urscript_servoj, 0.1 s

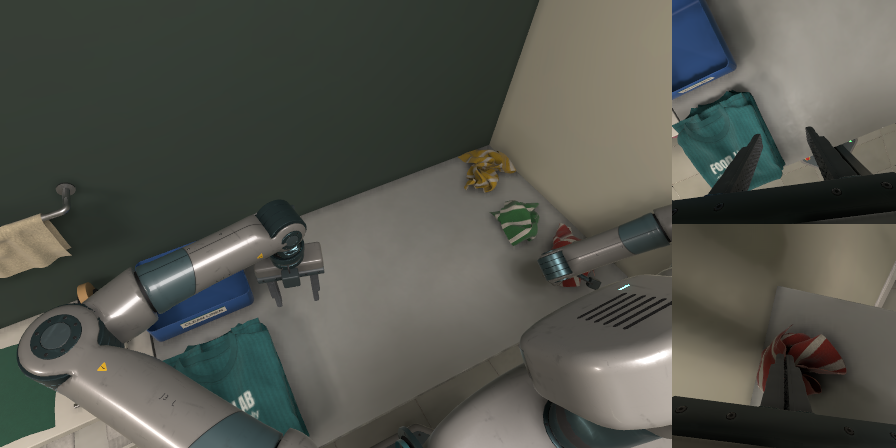R joints 70 72 -128 116 -157 89 -115, 374 -643 64, 13 -75 -65, -11 64 -76, 3. L joints 98 43 -96 123 -86 86 -115, 497 179 318, 0 0 -100, -26 -97 0, 70. Torso joints 860. Base. Camera 73 249 1119, 56 -23 -79, -42 -91 -4
servoj([1.2251, 1.2543, -2.2278, 2.0248, -2.7448, 1.5566, -2.0127]) # right
rq_move(250) # right
servoj([1.7026, 0.7448, -1.6692, 2.1534, -1.4959, 1.5096, -2.0045]) # left
rq_move(116) # left
set_torso([0.860])
set_base([0.000, 0.000, 0.0000])

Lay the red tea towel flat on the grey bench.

servoj([1.2309, 1.2586, -2.2260, 2.0356, -2.7420, 1.5641, -2.0172]) # right
rq_move(255) # right
set_base([0.000, 0.000, -0.0003])
